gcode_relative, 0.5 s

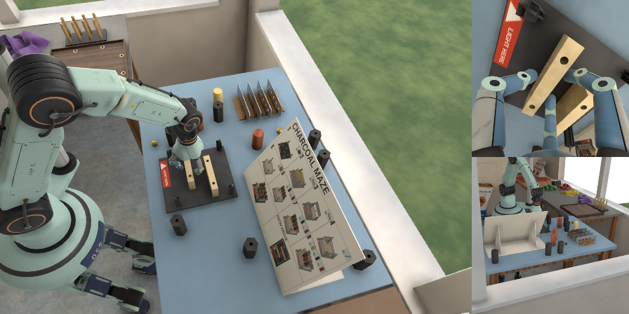R 310 283 57, -6 -3 -100, 91 41 -6, 43, tips 0 -30 147, 25 15 147, -25 15 146. Base. Camera 540 -223 932, -8 54 -84, 99 16 1

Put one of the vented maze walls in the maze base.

G91 G1 X0.2 Y-0.1 Z62.9 A0.0 B0.0 C0.0 S43.4
